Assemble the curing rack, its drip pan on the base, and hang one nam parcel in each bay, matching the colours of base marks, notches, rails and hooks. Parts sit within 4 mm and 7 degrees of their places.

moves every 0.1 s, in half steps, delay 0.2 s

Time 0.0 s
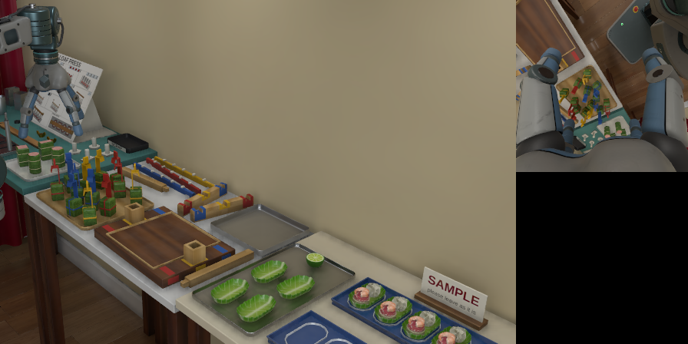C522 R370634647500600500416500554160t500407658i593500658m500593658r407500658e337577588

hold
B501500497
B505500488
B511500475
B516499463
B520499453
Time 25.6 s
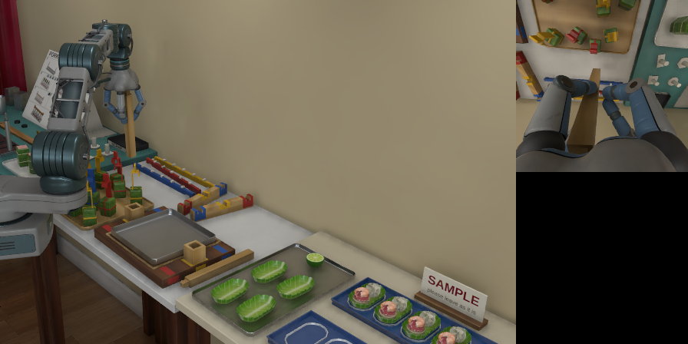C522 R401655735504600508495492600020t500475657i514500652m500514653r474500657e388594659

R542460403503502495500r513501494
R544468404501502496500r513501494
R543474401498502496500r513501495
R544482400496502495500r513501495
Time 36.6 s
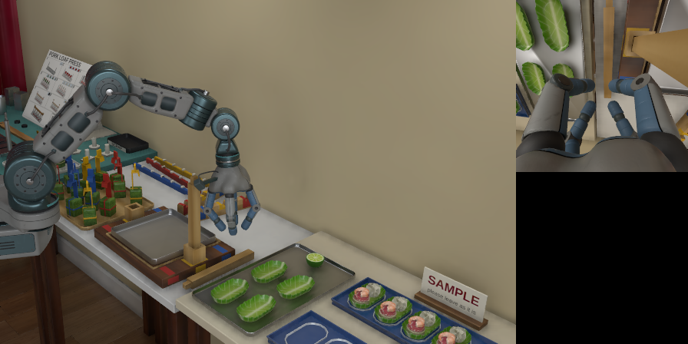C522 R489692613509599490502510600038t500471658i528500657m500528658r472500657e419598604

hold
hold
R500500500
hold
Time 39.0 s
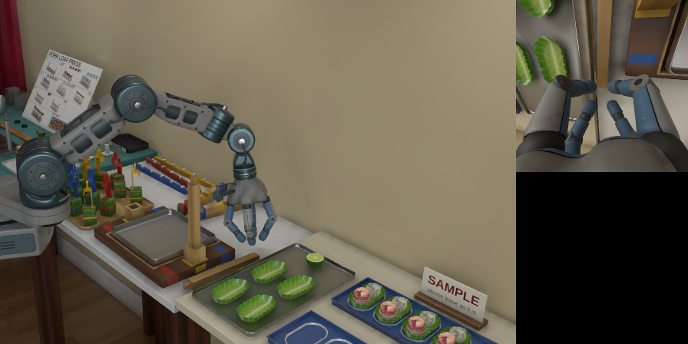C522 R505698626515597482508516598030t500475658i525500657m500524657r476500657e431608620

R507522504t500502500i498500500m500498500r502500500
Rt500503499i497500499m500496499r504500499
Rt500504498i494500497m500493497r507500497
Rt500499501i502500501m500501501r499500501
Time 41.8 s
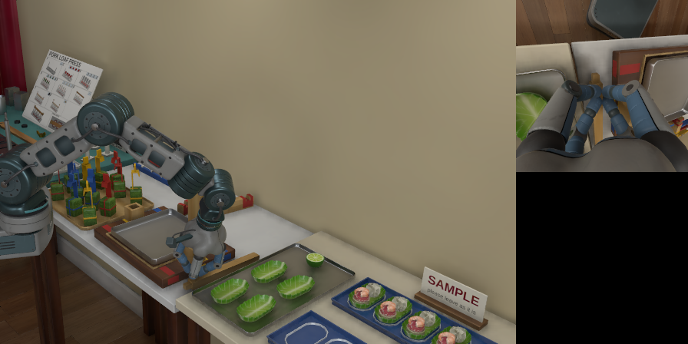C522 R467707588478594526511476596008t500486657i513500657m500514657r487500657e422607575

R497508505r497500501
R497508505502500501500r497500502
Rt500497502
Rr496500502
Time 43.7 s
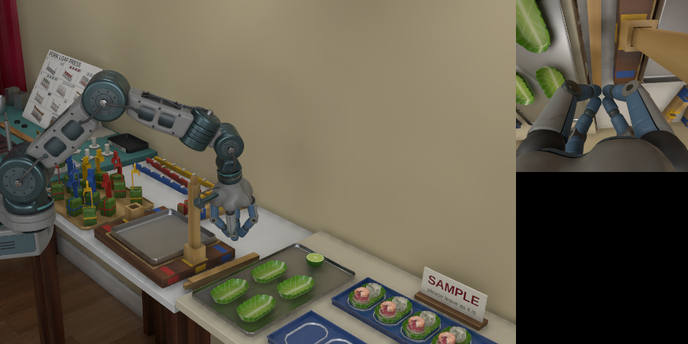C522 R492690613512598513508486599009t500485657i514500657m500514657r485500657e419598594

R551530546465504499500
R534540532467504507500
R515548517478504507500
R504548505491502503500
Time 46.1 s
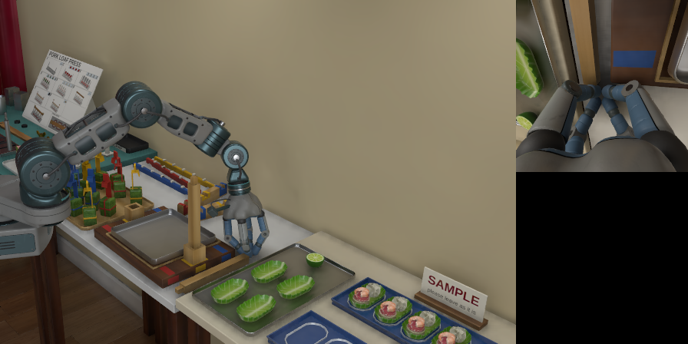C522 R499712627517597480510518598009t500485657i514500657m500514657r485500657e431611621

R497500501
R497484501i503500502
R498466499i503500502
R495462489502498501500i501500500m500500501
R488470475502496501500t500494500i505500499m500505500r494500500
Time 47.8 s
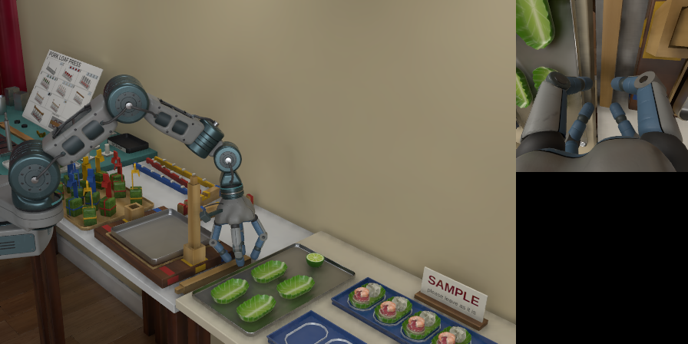C522 R495708611515597484503516599048t500466658i534500657m500534657r466500657e426605609

hold
hold
R500476500
R500448500502500501500
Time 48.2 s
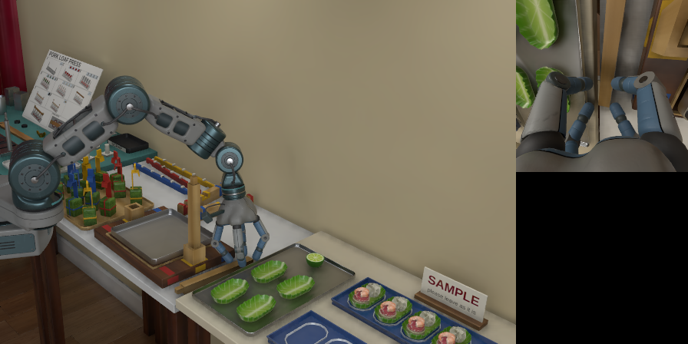C522 R496708611515597484503516599048t500467657i534500658m500534657r466500657e427605609

R497410498510502507500
R491386492519504515500t500505500i495500499m500495500r505500500
R473386475523506520500e472470448
R451410458523506520500
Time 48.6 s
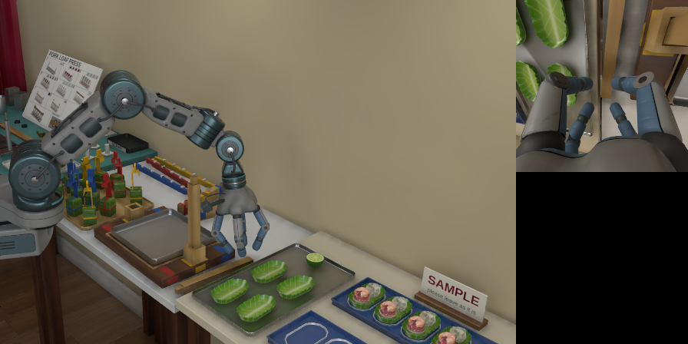C522 R495694611512599488504511599048t500466657i534500658m500534657r466500657e422598605

R426458437525504521500t500503499i494500499m500495499r505500499
R410506426526504522500t500501500i500500501m500499500r501500500
R410552429526506522500i499500500
R424578441525506521500
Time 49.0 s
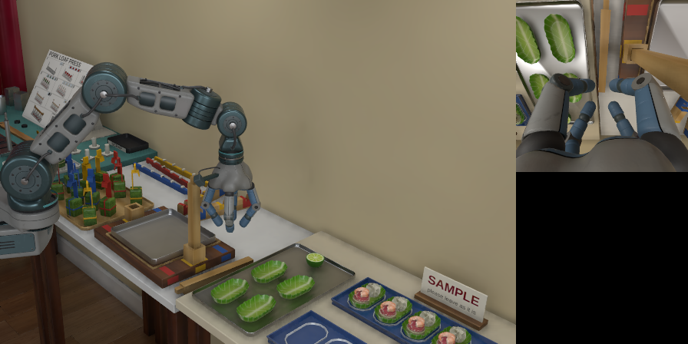C522 R486679603500600502506498600038t500471657i529500657m500529657r471500657e417594594

R454580465516504515500
R481564485
R492534497
Ri501500500
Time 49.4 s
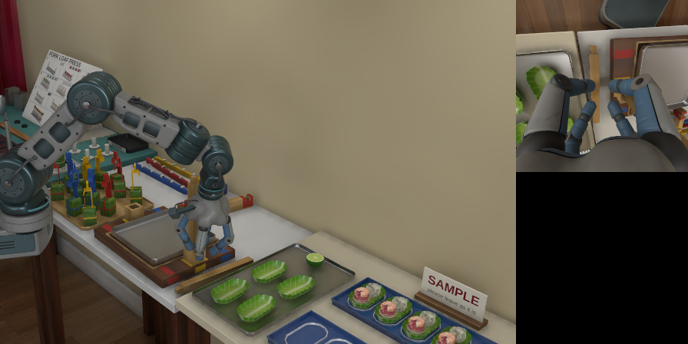C522 R470694590486597518511484598037t500472657i528500657m500528657r472500657e417598580

R500500500
hold
hold
hold
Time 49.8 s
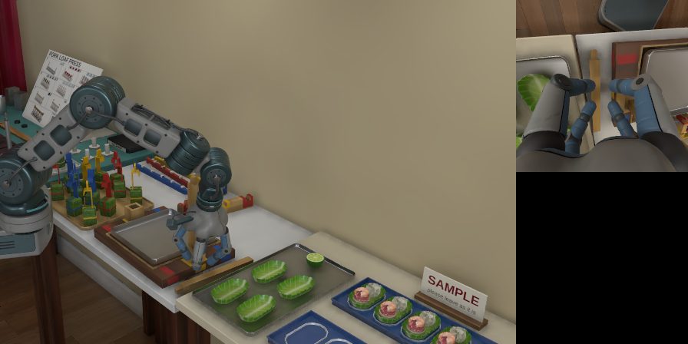C522 R470697590485597518511484598037t500472657i528500657m500528657r472500657e417598580

R500522500
R500544500
R500552500
R500546500
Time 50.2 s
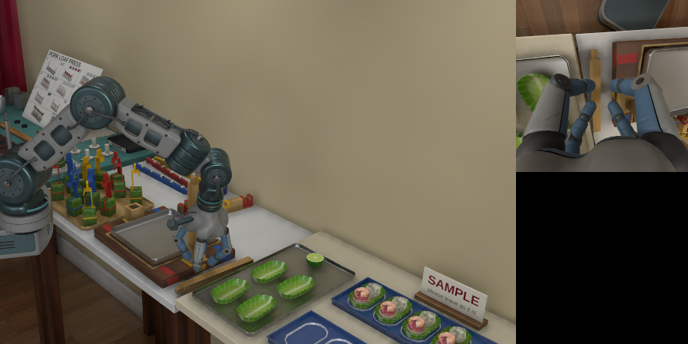C522 R470700590485597518511484598037t500472657i529500657m500528657r472500657e419600580

R499528502
R498510503
R497500505
R495500508500502500500
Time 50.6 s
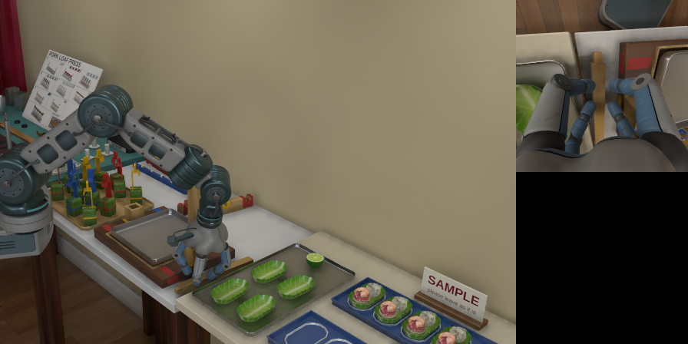C522 R470708590485597518511484598037t500472657i529500657m500528657r472500657e421603580

Rr499500500
hold
hold
R500486500
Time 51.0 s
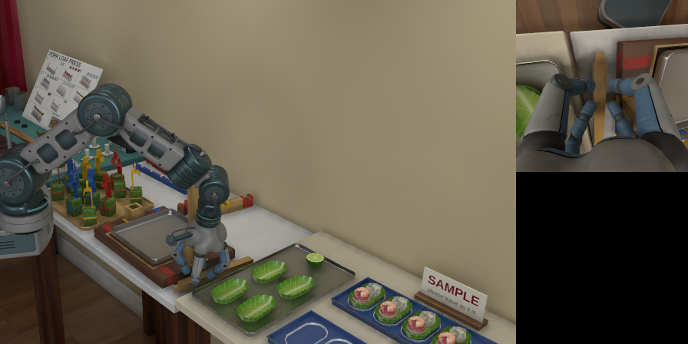C522 R469708592486597518512484598037t500472657i529500657m500528657r472500657e420602581

R498472499
R489464498503500502500
R482466498510502507500t500506500i495500500m500495500r506500500
R473480497518504512500t500512500i489500500m500489500r512500500
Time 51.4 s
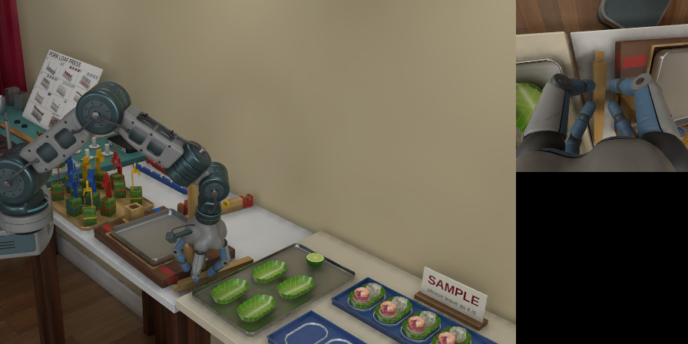C522 R468704591486597518512484598037t500472657i529500657m500528657r471500657e418600580

R469496496524504518500t500512500i489500500m500489500
R466506497527504520500t500505500i489500500m500490500r510500500
R469512496526504519500t500504500i495500500m500495500r505500500
R473520497517502511500t500501500i499500500m500499500r501500500
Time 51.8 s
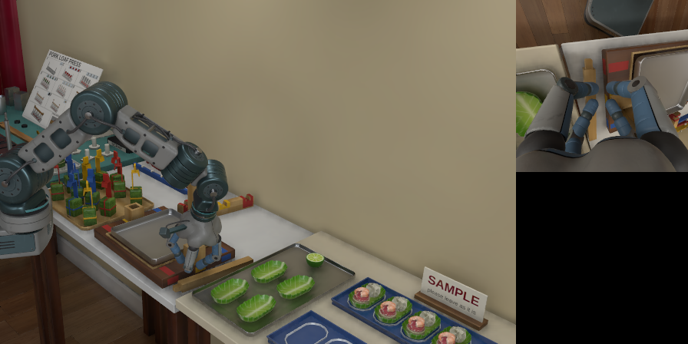C522 R462701591476592531517473595017t500483658i520500657m500519657r481500658e420603574

R481528500t500505498i496500497m500496497r505500497
R490530501502500501500t500501500i499500500m500499500r501500500
R496526499t500503499i495500498m500495498r505500498
R501516498t500504498i492500497m500492497r508500497
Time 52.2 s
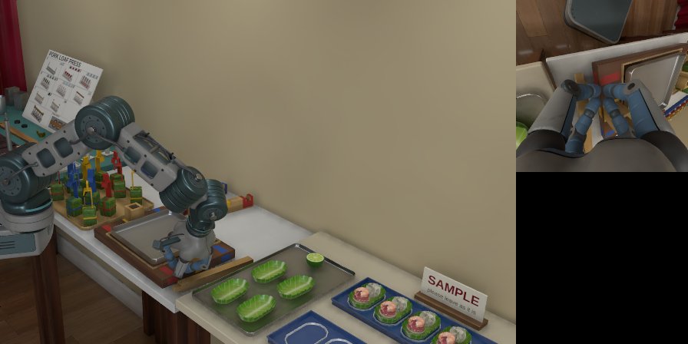C522 R458704591471587540520465591012t500485657i516500657m500516657r484500657e422606570

R502506497t500507497i489500495m500489495r511500495
R504502493t500498501i502500502m500502502r498500502
R507502493r496500502
hold
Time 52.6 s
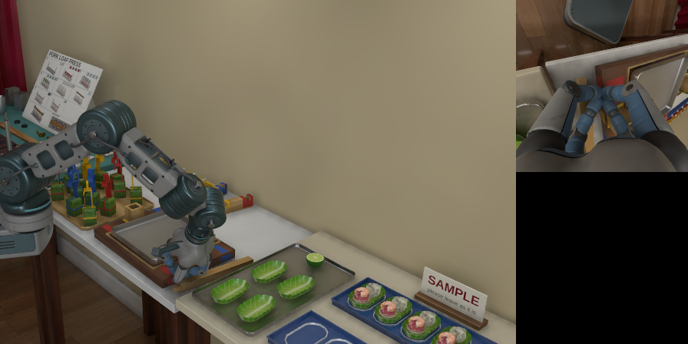C522 R457708590470587540520465591004t500488656i511500655m500511655r490500655e423608570

R501502498i503500502
hold
Rr498500501
R500500500t500498501i503500501
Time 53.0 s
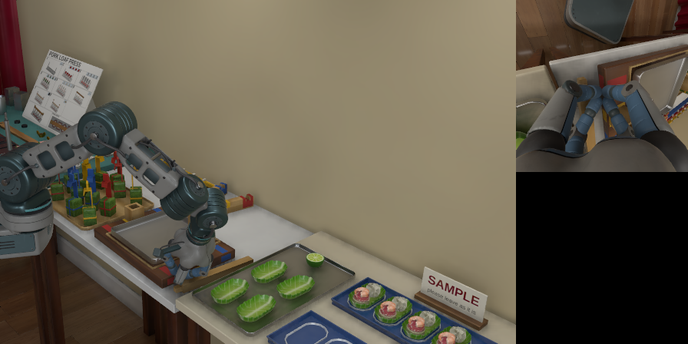C522 R458708590470587540520465591009t500487657i513500657m500514658r487500657e424609569

R503486499r497500501
R509472501497500498500t500492501i509500501m500506500r491500501
R521474504486498488500t500486500i514500500m500514500r485500500
R534488510474498481500r487500500e475470538
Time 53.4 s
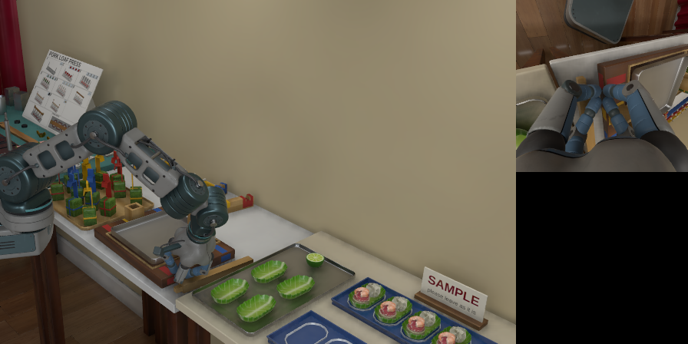C522 R459706589470587540520465591010t500485658i516500658m500515658r485500658e423608569

R541498510468498479500i508500499
R542504509470498480500
R530516505480498487500r499500500
R515526503
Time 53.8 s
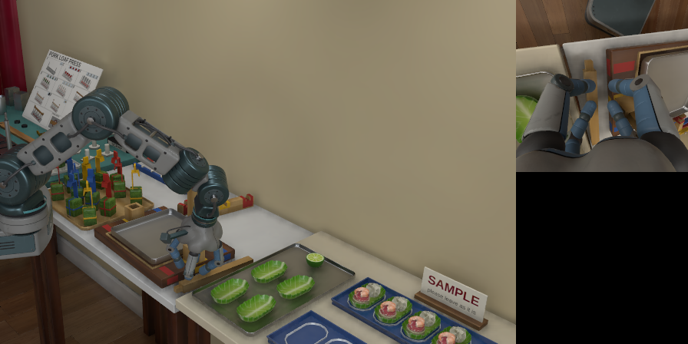C522 R467704591484596521515481597037t500472658i529500658m500528658r472500658e419602579

R503520502
R499508504
R497500508
R496500507
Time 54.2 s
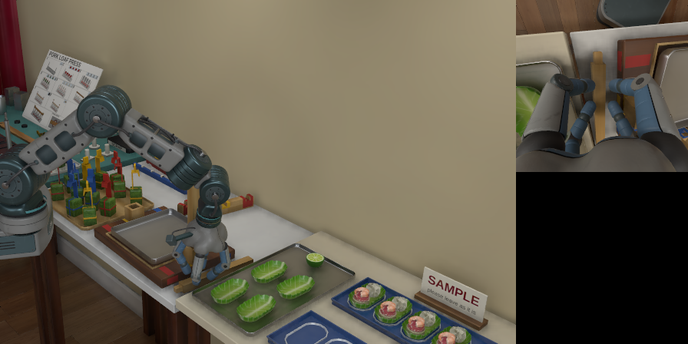C522 R469708592486597518514484598038t500471658i529500657m500528658r471500658e420603581

R497500505
hold
hold
hold
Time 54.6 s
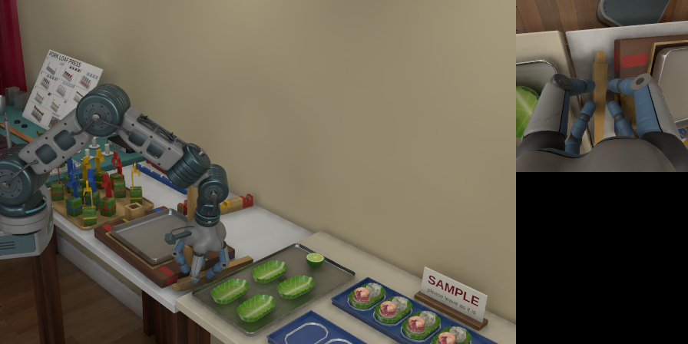C522 R468708593486597518514484598038t500471658i529500657m500528658r471500658e419602581

R501508498492504495500
R502514497486508488500
R502508497489506491500
R503502495495502497500
R504502493
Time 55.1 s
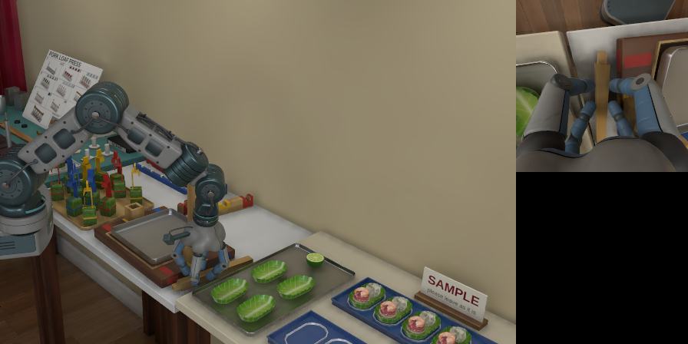C522 R469710592491599513516489598038t500471658i529500657m500528658r471500658e418601583

R503500495
hold
Rm500500499
hold
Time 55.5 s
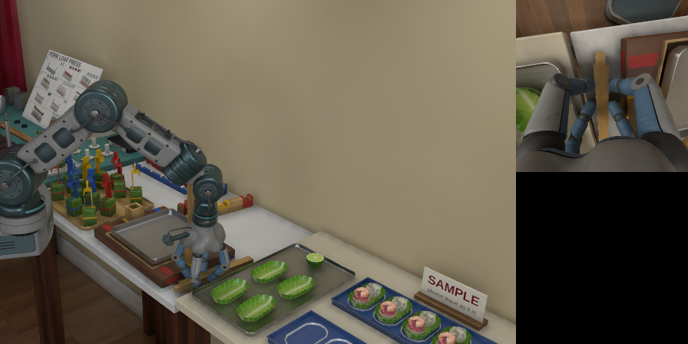C522 R470710591492599511517490598038t500471658i529500657m500529658r471500658e418601583

hold
R498486499502500497500
R497474498505500492500t500498500i502500500m500502501r498500500
R493480496511500479500
R489494495516502468500
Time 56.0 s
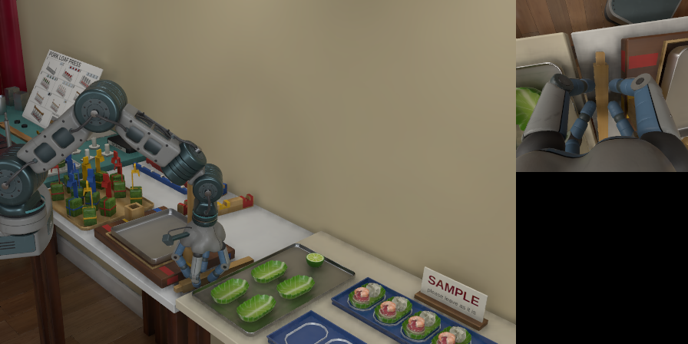C522 R470708591494599512516489598038t500471658i529500657m500528657r471500658e415599582

R487502494520502463500m500501500
R487504494520502463500
R491516496515500474500
R495526497508500488500t500506500i494500500m500493500r507500500
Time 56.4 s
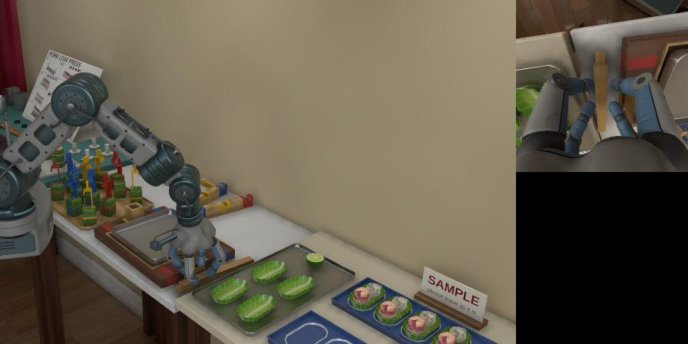C522 R468707590516596524513473596042t500469658i531500657m500530658r470500658e405595574

R498522499502500497500t500512500i488500500m500488500r513500500
Rt500512500i488500500m500488500
R498502499t500501499i498500499m500499499r501500499
Rt500502497i495500496m500499498r501500497
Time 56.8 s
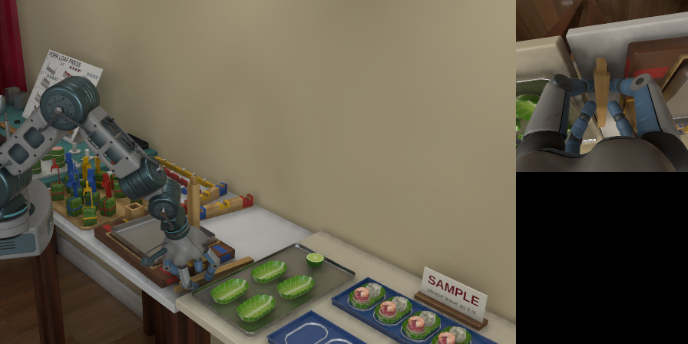C522 R467710590524593529511467594029t500475658i527500658m500523658r477500658e404596572

R500504500500500500500
Rm500499499
R500498500r501500500
R501490498
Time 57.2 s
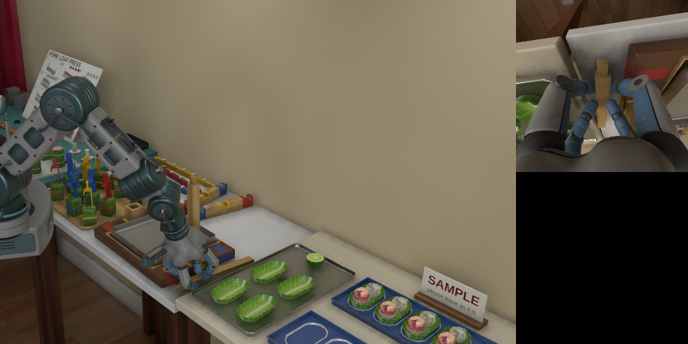C522 R467710590524592529511467594028t500475657i527500658m500522657r478500656e405597572

R501482498
R502476497
R506468499i495499498m500499499r502500499
R510446499
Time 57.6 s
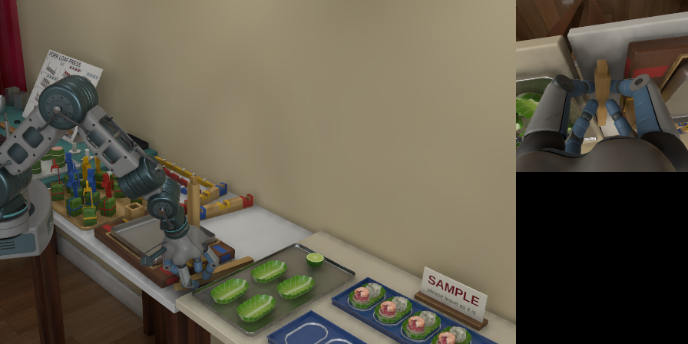C522 R467709589524592529511467594028t500474657i527500657m500522656r478500656e404596572

R515424503
R524410506
R536404514
R548408525
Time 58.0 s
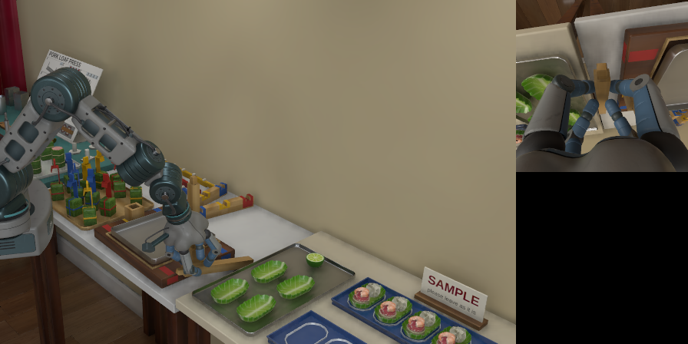C522 R470695589524592529511467594027t500474657i527500657m500521656r479500656e398590574

R559416534
R571430542
R576442548498500503500e554520523
R574460548493498510500e573530531
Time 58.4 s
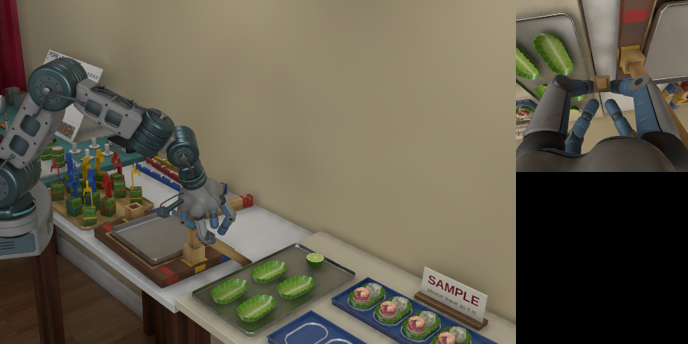C522 R481676595524593529511468594027t500474657i527500657m500521655r480500656e401588579

R567478547488498518500
R566494546484498525500
R560508544481496526500
R550526537482496524500
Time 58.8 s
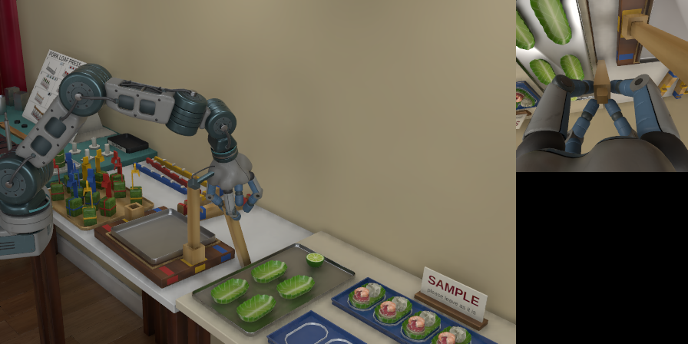C522 R495668606514596523513475596027t500474657i527500657m500521655r480500656e420596588

R537542531484498521500
R523554523490500512500
R511556512496500507500
R505552503498500503500
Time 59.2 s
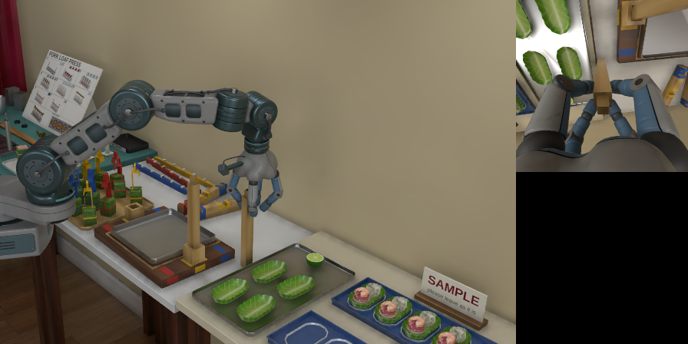C522 R503673612499599512513489598027t500475657i526500657m500521655r480500656e435606599

R504544505
R501528506
hold
hold
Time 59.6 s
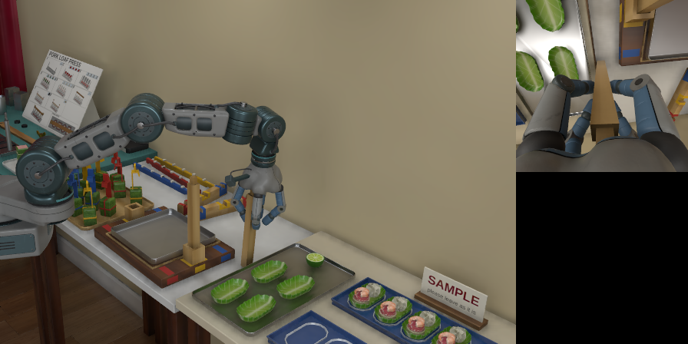C522 R505683615495600508514492599027t500475657i527500657m500521655r480500656e438613600

hold
R502490501t500503499i493500497m500498499r502500499
R498470503t500506497i488500495m500494497r506500497
R477450516t500507497m500493497r507500497
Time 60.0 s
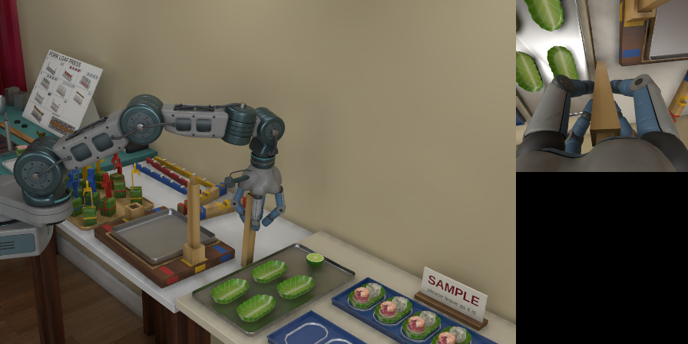C522 R504683615496600508514492599027t500475657i527500657m500521655r480500656e438613600

R450440529t500508497i487500495
R432440542
R422446549
R416448555
